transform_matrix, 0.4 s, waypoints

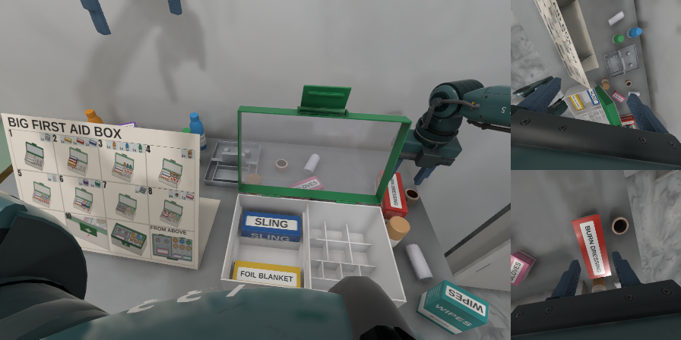R 592 -163 113, 1 0 -100, 12 -99 1, 53. L 431 334 445, 0 1 -100, 94 -34 0, 110. Base. Head 21 47. Camera 104 28 554, 64 24 -73, 36 -93 0
right matrix: 0.993 0.121 0.012 0.592 0.121 -0.993 -0.004 -0.163 0.012 0.005 -1.000 0.113; gripper: 0.053
left matrix: 0.338 0.941 0.000 0.431 0.941 -0.338 0.007 0.334 0.007 -0.003 -1.000 0.445; gripper: 0.110
base: 0.000 0.000 0.000
head: 0.365 0.822

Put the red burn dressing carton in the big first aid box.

right matrix: 0.993 0.121 0.013 0.593 0.121 -0.993 -0.012 -0.159 0.012 0.013 -1.000 0.063; gripper: 0.070
left matrix: 0.338 0.941 0.000 0.431 0.941 -0.338 0.008 0.334 0.007 -0.003 -1.000 0.445
